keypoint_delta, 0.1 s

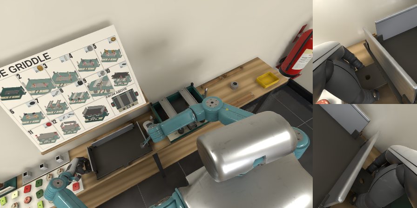R -146 914 406, 0 100 -1, -45 1 89, 23, tips 15 20 124, 15 71 125, 7 45 63. L -485 915 235, 38 91 19, 45 0 -89, 22, tips 15 -20 124, 15 -71 125, 6 -45 62. Base. Camera 912, -10 83 55, 99 12 0

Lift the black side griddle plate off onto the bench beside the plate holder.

R501502499501499496497499504t500499500i500501500m500500500 L501502500502500495498500503t500501500i500499500m500500500 B500500500
